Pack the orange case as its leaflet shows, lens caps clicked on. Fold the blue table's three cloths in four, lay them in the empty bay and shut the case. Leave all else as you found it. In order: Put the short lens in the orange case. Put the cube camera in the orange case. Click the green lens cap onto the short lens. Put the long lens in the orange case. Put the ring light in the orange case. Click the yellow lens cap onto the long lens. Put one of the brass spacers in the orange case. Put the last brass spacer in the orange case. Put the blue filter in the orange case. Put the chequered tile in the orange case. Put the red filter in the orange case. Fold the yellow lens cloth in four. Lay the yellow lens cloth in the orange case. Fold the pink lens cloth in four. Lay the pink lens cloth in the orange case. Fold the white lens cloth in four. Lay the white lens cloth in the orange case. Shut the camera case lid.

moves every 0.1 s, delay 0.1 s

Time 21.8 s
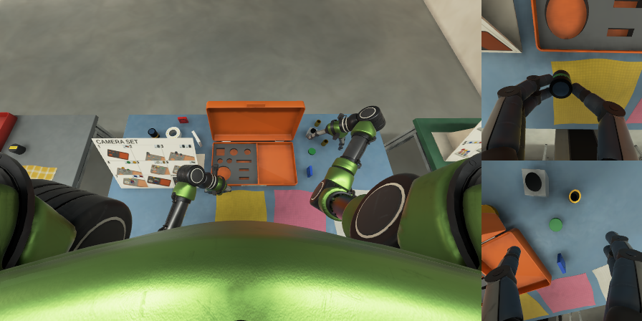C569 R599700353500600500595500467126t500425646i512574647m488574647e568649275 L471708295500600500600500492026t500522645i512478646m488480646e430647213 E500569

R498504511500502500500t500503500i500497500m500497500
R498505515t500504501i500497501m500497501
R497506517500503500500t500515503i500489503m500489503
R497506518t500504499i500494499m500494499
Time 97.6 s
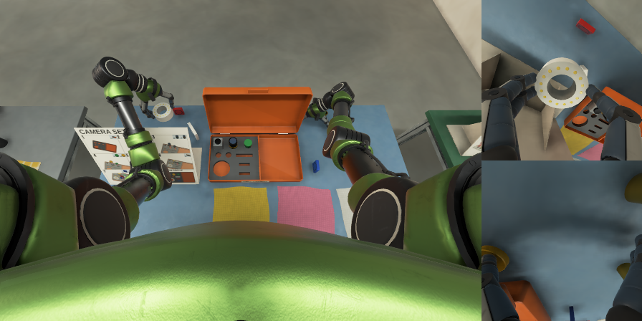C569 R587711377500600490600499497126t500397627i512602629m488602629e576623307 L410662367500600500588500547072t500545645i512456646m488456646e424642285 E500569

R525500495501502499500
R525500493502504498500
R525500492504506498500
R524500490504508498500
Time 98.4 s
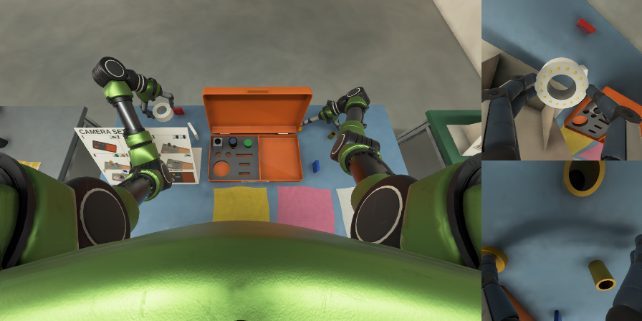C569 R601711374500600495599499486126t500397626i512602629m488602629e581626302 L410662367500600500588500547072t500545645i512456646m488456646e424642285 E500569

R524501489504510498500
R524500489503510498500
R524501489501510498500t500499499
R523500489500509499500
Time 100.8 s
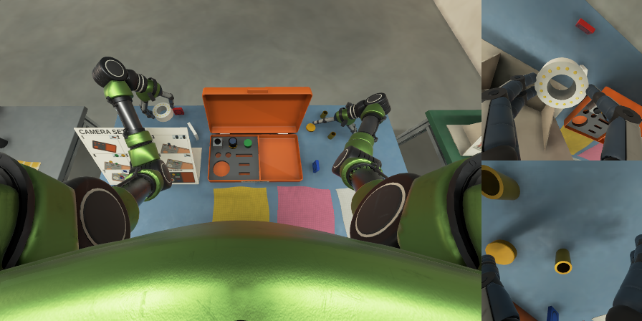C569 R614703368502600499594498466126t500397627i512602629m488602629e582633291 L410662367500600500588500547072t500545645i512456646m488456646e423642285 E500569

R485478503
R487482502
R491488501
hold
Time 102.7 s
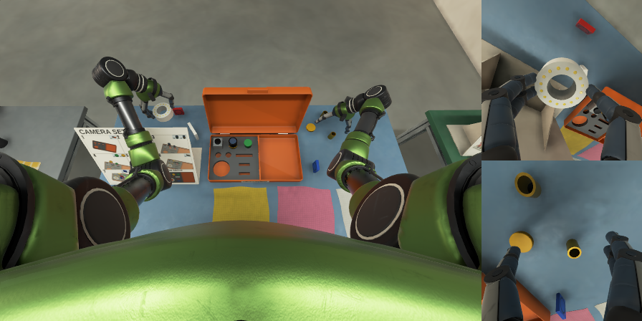C569 R610697370502600499594498466126t500426646i512573647m488573647e580635291 L410662367500600500588500547072t500545645i512456646m488456646e423642285 E500569

R490500501t500505501i500496501m500496501
R488499502t500500499i500499499m500499499
R486499502500501500500t500502499i500497499m500497499
R486499503t500502499i500498499m500497499
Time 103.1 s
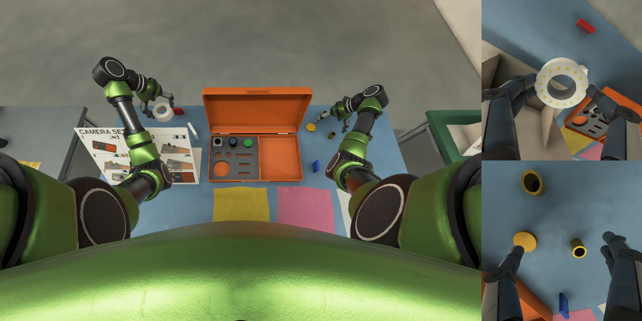C569 R607697370502600499594498466122t500430646i512569647m488569647e579635290 L410662367500600500588500547072t500545645i512456646m488456646e423642285 E500569

R486499503t500503499i500497499m500496499
R486499503t500504500i500496500m500495500
R486499502t500504500i500495500m500495500
R486499502500501500500t500505500i500495500m500495500
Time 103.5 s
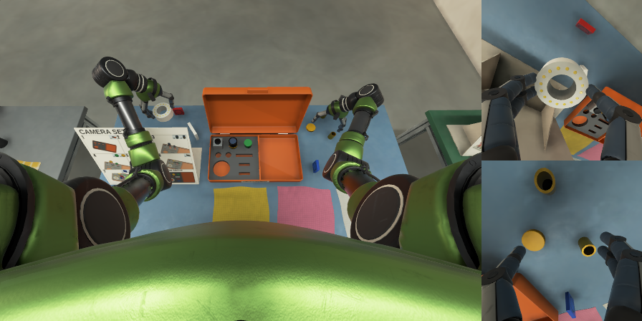C569 R602697372502600499594498465111t500435646i512564647m488563647e576636290 L410662367500600500588500547072t500545645i512456646m488456646e423642285 E500569

R486499502t500504500i500495500m500495500
R486499503t500504500i500495500m500495500
R486500503t500504500i500495500m500495500
R486500503t500510500i500495500m500495500
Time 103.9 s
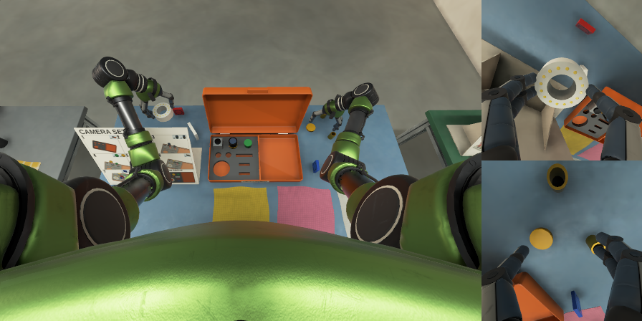C569 R598697373502600499593498464101t500440646i512559647m488557646e575637290 L410662367500600500588500547072t500545645i512456646m488456646e423642285 E500569

R486500503500501500500t500504500i500495500m500495500
R486499503t500505500i500495500m500495500
R486499502t500504500i500495500m500495500
R486499502t500509500i500490500m500495500
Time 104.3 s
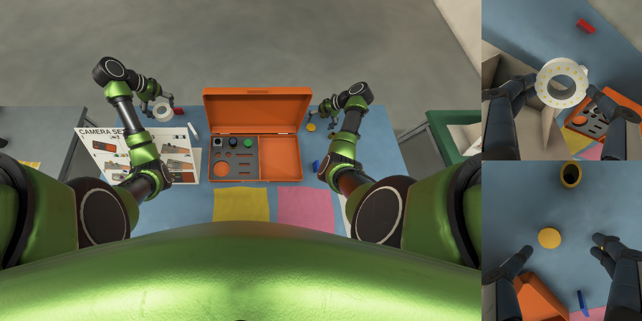C569 R594697374502600499593498464088t500447646i512553647m488551646e573638290 L410662367500600500588500547072t500545645i512456646m488456646e423642285 E500569

R486499502t500504500i500495500m500494500
R487499502501501500500t500504500i500495500m500495500
R489499502t500504500i500495500m500495500
R492500501m500496500
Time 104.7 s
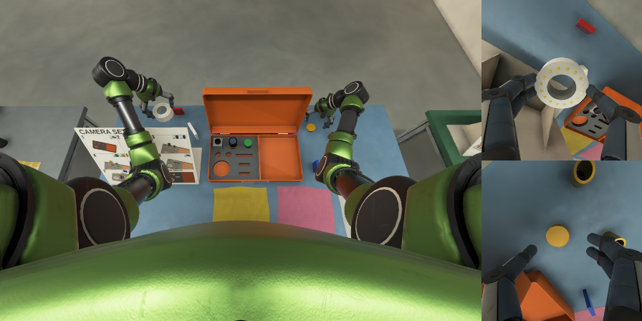C569 R590697375502600499593498463076t500453646i512546647m488545646e571638290 L410662367500600500588500547072t500545645i512456646m488456646e424642285 E500569

Rt500504500m500496500
Rt500502500m500499500
Rt500505499i500496500m500496500
Rt500500499i500499500m500500501
Rt500499500i500501500m500501500
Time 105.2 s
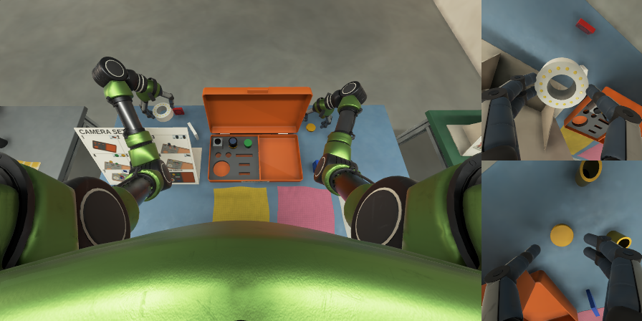C569 R588697375502600499593498463065t500459645i512541647m488541646e570639289 L410662367500600500588500547072t500545645i512456646m488456646e424642285 E500569

Rm500501500
R500501499i500501500
R500505499
R500512499t500503500i500498500m500498500
R500519499t500507500i500495500m500495500
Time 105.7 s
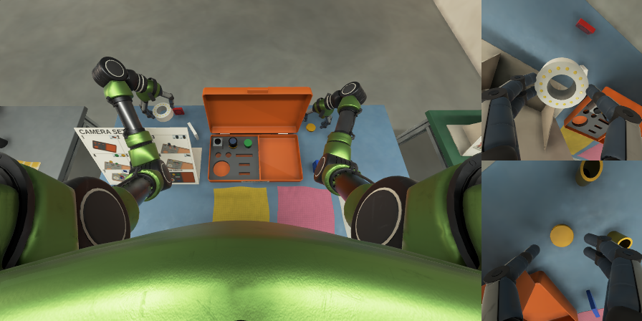C569 R588698375502600499593498463068t500457646i512542647m488542647e570639289 L410662367500600500588500547072t500545645i512456646m488456646e424642285 E500569

R500523499t500502500i500498500m500498500
R500523499t500507499i500494499m500494499
R500519499500500499500t500499500i500499500m500499500
R500514499i500501500m500501500
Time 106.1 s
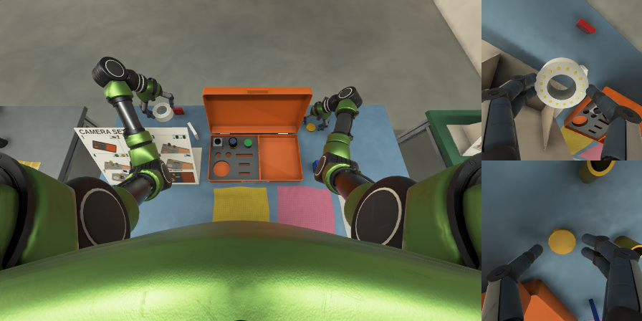C569 R588706376502600499593498463056t500463645i512537646m488537646e570638290 L410662367500600500588500547072t500545645i512456646m488456646e423642285 E500569

R500509499
R500505499i500501500
R500503499
hold
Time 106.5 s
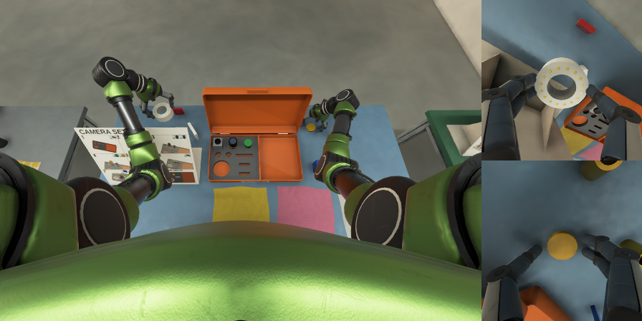C569 R588708376502600499593497463061t500461645i512538646m488539646e570638291 L410662367500600500588500547072t500545645i512456646m488456646e424642285 E500569

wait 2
R500500499t500502500i500498500m500498500
R500499499t500506499i500495500m500495500
Rt500512498i500491499m500491499
Rt500518496i500487498m500487498
Rt500516497i500487498m500487498
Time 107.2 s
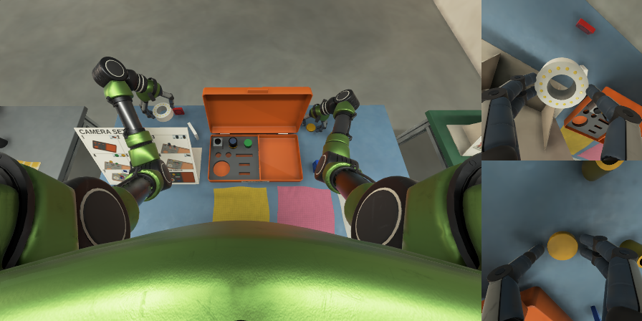C569 R589709376502600499593497463046t500469644i512532646m488532646e570638291 L410662367500600500588500547072t500545645i512456646m488456646e424642285 E500569

Rt500514497i500487498m500487498
hold
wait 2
R500498499
R500497499
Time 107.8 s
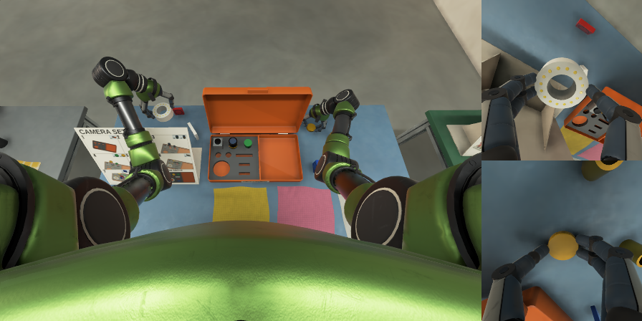C569 R588709376503600499593497463040t500472644i512529646m488529646e570638291 L410662367500600500588500547072t500545645i512456646m488456646e424642285 E500569

R500495499
R500493499
R500492499
R500492499
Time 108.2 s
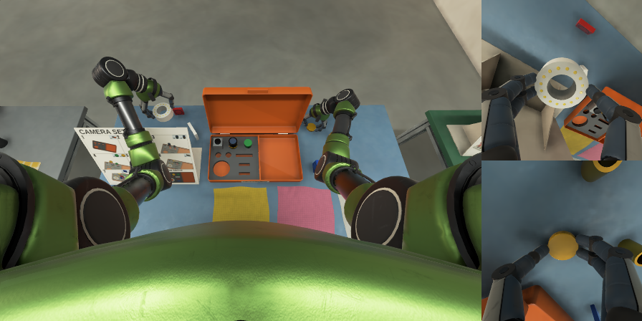C569 R588707376503600499593497463040t500472644i512529646m488529646e570638290 L410662367500600500588500547072t500545645i512456646m488456646e424642285 E500569

R500493499
R500494499
hold
hold
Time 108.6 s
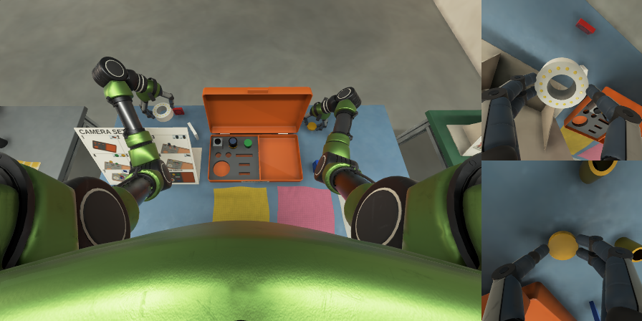C569 R589705376503600499593497463040t500472644i512529646m488529646e570638290 L410662367500600500588500547072t500545645i512456646m488456646e424642285 E500569

hold
hold
R501493496
R502487494
R505478490
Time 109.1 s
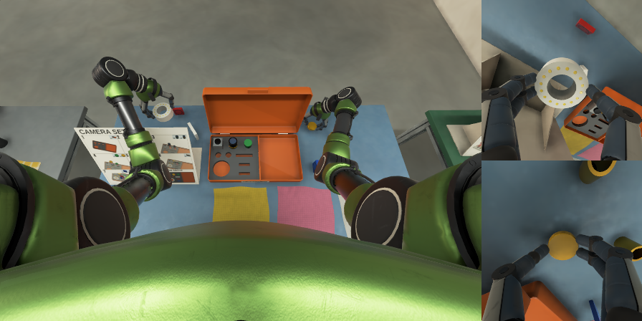C569 R589705376503600499593497463040t500472644i512529646m488529646e570638290 L410662367500600500588500547072t500545645i512456646m488456646e423642285 E500569

R506471487
R505466480
R501466472
R495469462
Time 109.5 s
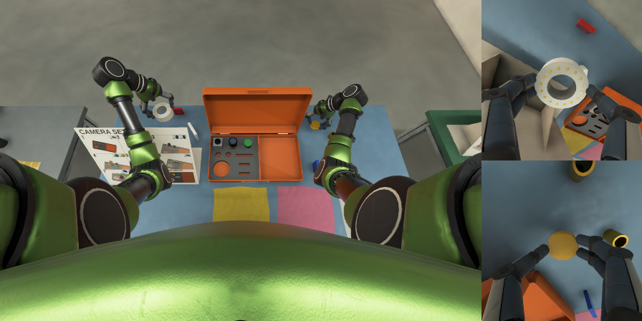C569 R590696371503600499593497463040t500472644i512529646m488529646e569641285 L410662367500600500588500547072t500545645i512456646m488456646e423642285 E500569

R489474453
R483479447
R478483445
R470486447
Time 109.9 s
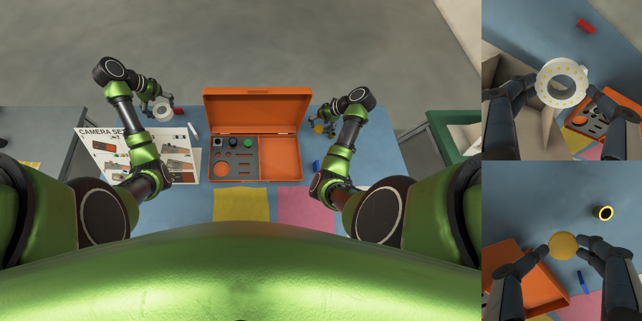C569 R588688360503600500593497463040t500472644i512529646m488529646e566646276 L410662367500600500588500547072t500545645i512456646m488456646e423642285 E500569

R463487452
R454489460499501500500
R448491468
R443493477
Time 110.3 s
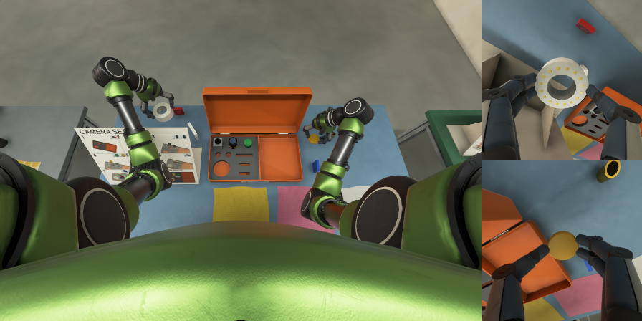C569 R577684345503600500593497463040t500472644i512529646m488529646e558651262 L410662367500600500588500547072t500545645i512456646m488456646e424642285 E500569

R440495484
R438496490500501501500
R437496493
R438496494500502501500
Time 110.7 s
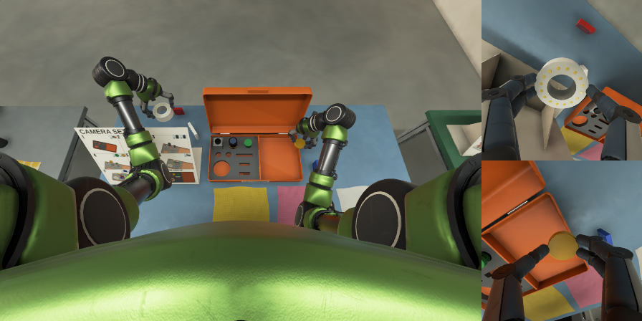C569 R559683339503600499592496462040t500472644i512529646m488529646e553652253 L411662367500600500588500547072t500545645i512456646m488456646e424642286 E500569

R438497495
R437497496
R437498497
R437498500
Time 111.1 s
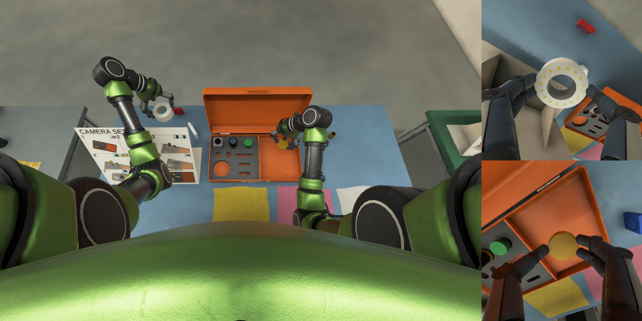C569 R540682338503600498592496460040t500472644i512529646m488529646e551653250 L411662367500600500588500547072t500545645i512456646m488456646e424642286 E500569

R438499503500501501500
R438500507
R438501509
R439501512
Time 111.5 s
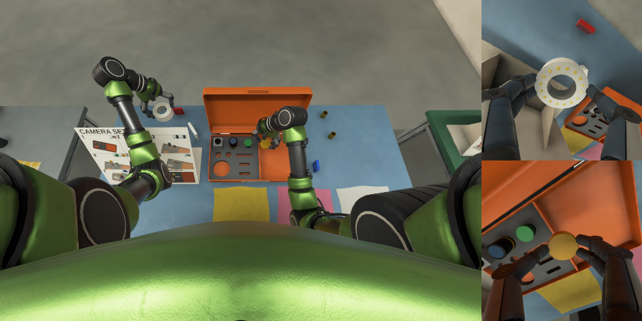C569 R520681339503600498591496460040t500472644i512529646m488529646e549653252 L411662367500600500588500547072t500545645i512456646m488456646e424642286 E500569

R440502514
R442503515
R445504514
R455508512
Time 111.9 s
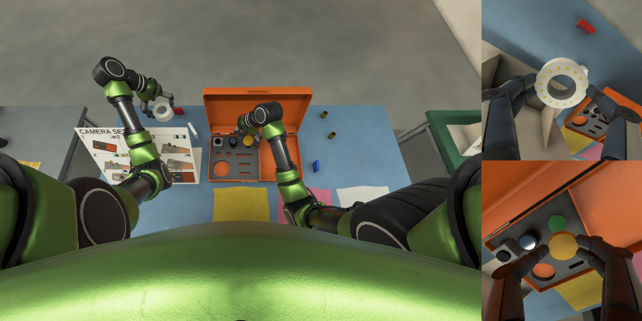C569 R501682343503600498591496459040t500472644i512529646m488529646e545651259 L411662367500600500588500547072t500545645i512456646m488456646e424642285 E500569

R466511509
R477513506
R484513504
R490512503
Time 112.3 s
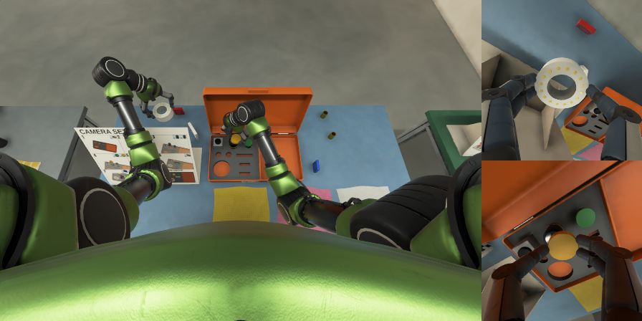C569 R489685347503600498591496459040t500472644i512529646m488529646e540650265 L411662367500600500588500547072t500545645i512456646m488456646e424642285 E500569

R493509502
R496506501
hold
hold
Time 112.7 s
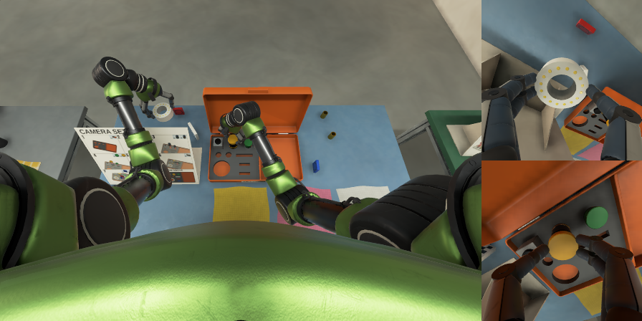C569 R485689348503600498591497459040t500472644i512529646m488529646e539650266 L411662367500600500588500547072t500545645i512456646m488456646e424642285 E500569

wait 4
R502499500
hold
hold
R502500499
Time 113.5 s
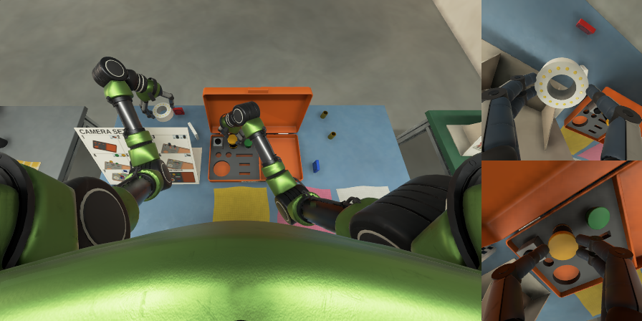C569 R485689348503600498591497459040t500472644i512529646m488529646e539650266 L411662367500600500588500547072t500545645i512456646m488456646e424642285 E500569

hold
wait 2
R501501499500500499500
R502502499
R502503499
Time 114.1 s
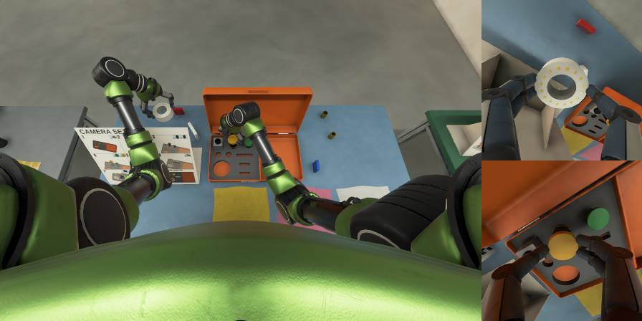C569 R486690348503600498591496459040t500472644i512529646m488529646e539650266 L411662367500600500588500547072t500545645i512456646m488456646e424642285 E500569

R502503499
R501503499
R501503499
hold
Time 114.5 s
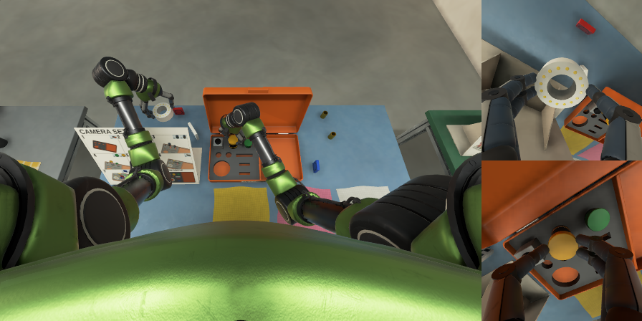C569 R486691348504600498591496459040t500472644i512529646m488529646e539650266 L411662367500600500588500547072t500545645i512456646m488456646e424642285 E500569

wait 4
R500500498
hold
R500501498
R500502499
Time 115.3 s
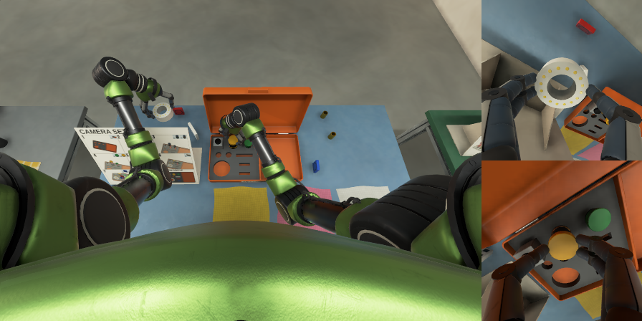C569 R486691348504600498591496459040t500472644i512529646m488529646e539650266 L411662367500600500588500547072t500545645i512456646m488456646e424642285 E500569

R501502499
R501502499
R501502499
R501502499
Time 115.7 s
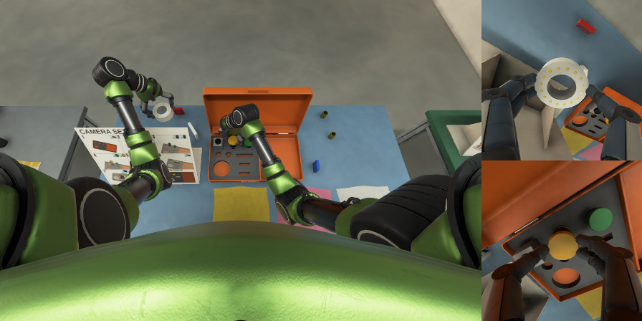C569 R486692348504600498591496459040t500472644i512529646m488529646e539650266 L411662367500600500588500547072t500545645i512456646m488456646e424642285 E500569

hold
hold
R501500499
hold
hold
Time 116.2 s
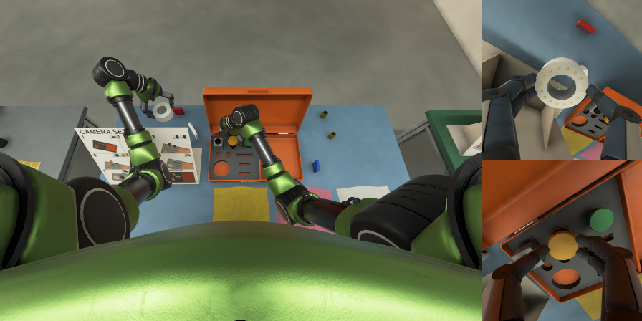C569 R486693348504600498591496459040t500472644i512529646m488529646e539650266 L411662367500600500588500547072t500545645i512456646m488456646e424642285 E500569

R501500499
R501502499
R501503499
R501503499
hold
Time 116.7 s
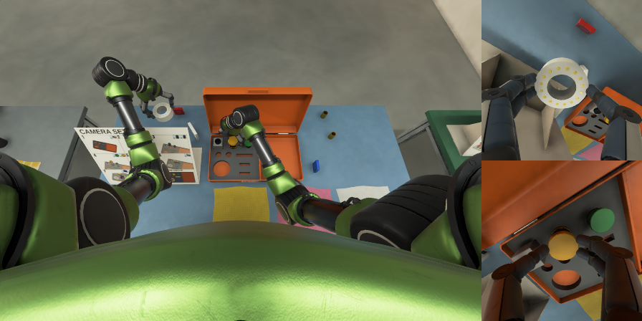C569 R486693348504600498591496459040t500472644i512529646m488529646e539650266 L411662367500600500588500547072t500545645i512456646m488456646e424642285 E500569

hold
R501503499t500516496i500485497m500486497
R501504499t500522493i500480495m500481495
R501505498t500523492i500480494m500480494
R501506498t500524492i500479494m500479494
Rt500523492
R501507499
R501507499
